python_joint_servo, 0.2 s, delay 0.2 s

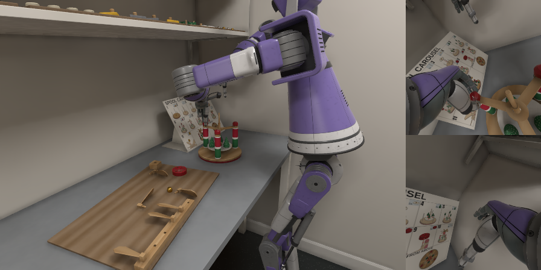R joints -52 141 43 119 46 -96 135, 490 -285 291, 27 -33 -91, 58 -70 42, 96, tips 15 -12 123, 21 106 124, 4 106 125, -13 107 122. L joints 86 27 -96 95 62 -42 22, 469 -46 156, 0 -2 -100, -57 82 -2, 20, tips 16 -30 123, 24 -64 125, 6 -65 125, -10 -41 60. Torso joints 520. Base. Camera -171 945 501, 52 -79 -33, -84 -54 -4
right.servo_j([-0.900, 2.468, 0.745, 2.086, 0.795, -1.667, 2.362])
right.gripper.move(0.096)
right.move_thumb(0.015, -0.012, 0.123)
right.move_index(0.021, 0.106, 0.124)
right.move_middle(0.004, 0.106, 0.125)
right.move_ring(-0.013, 0.107, 0.122)
left.servo_j([1.505, 0.467, -1.668, 1.655, 1.079, -0.741, 0.388])
left.gripper.move(0.020)
left.move_thumb(0.016, -0.030, 0.123)
left.move_index(0.024, -0.064, 0.125)
left.move_middle(0.006, -0.065, 0.125)
left.move_ring(-0.010, -0.041, 0.060)
torso.move(0.520)
base.move(0.000, 0.000, 0.000)

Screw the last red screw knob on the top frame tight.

right.servo_j([-0.898, 2.468, 0.745, 2.086, 0.795, -1.667, 2.361])
left.servo_j([1.496, 0.402, -1.606, 1.391, 1.761, -0.819, -0.710])
left.gripper.move(0.006)
left.move_thumb(0.015, -0.039, 0.121)
left.move_index(0.023, -0.059, 0.123)
left.move_middle(0.006, -0.060, 0.123)
left.move_ring(-0.010, -0.042, 0.057)
